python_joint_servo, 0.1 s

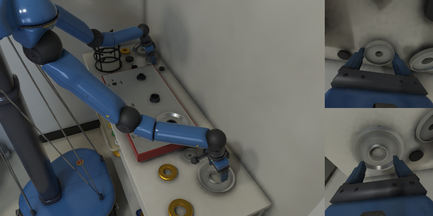R joints 35 39 54 8 -81 -36, 605 -548 62, 24 0 -97, 0 100 0, 79. L joints 15 36 52 4 -74 -16, 675 364 24, 25 0 -97, 0 100 0, 79. Torso joints 675. Base. Camera 108 -1037 1007, 31 66 -68, 92 -40 4
right.servo_j([0.616, 0.682, 0.936, 0.144, -1.417, -0.628])
right.gripper.move(0.079)
left.servo_j([0.268, 0.628, 0.914, 0.064, -1.299, -0.275])
left.gripper.move(0.079)
torso.move(0.675)
base.move(0.000, 0.000, 0.000)

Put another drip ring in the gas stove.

left.servo_j([0.267, 0.625, 0.923, 0.064, -1.307, -0.274])
left.gripper.move(0.069)
